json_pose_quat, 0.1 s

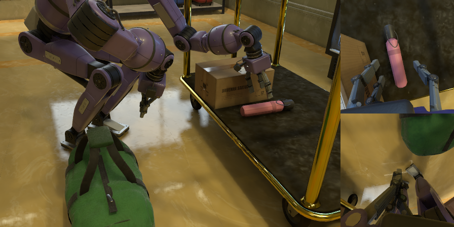R 370 -111 309, -41 9 -91, -79 -53 30, 0. L 735 259 310, 27 16 -95, 69 -72 7, 92. Camera 1001 -1029 878, -43 77 -47, 88 48 -1
{"right": {"position": [0.370, -0.111, 0.309], "rotation": [0.062, 0.850, -0.482, -0.204], "gripper": 0.000}, "left": {"position": [0.735, 0.259, 0.310], "rotation": [0.025, -0.913, -0.375, -0.159], "gripper": 0.092}}

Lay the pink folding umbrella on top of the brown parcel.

{"right": {"position": [0.367, -0.115, 0.309], "rotation": [0.064, 0.847, -0.484, -0.209]}, "left": {"position": [0.732, 0.259, 0.303], "rotation": [0.031, -0.913, -0.378, -0.149]}}
